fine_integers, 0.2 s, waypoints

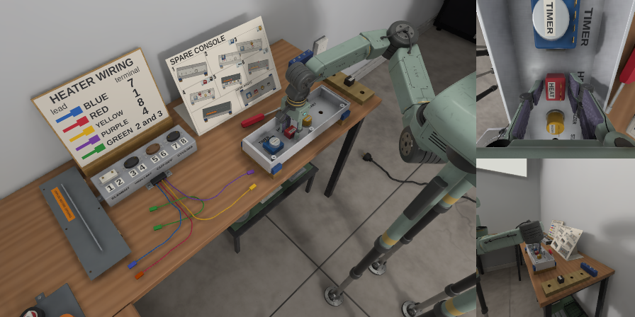R 571 201 58, 0 0 -100, 98 18 0, 45. Base. Camera -10 743 960, 51 -28 -81, -51 -86 -2
57135,20098,5801,-20079,-24152,-37,4539,0,0,0

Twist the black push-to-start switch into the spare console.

57121,20090,5884,-20140,-24096,-35,5071,0,0,0
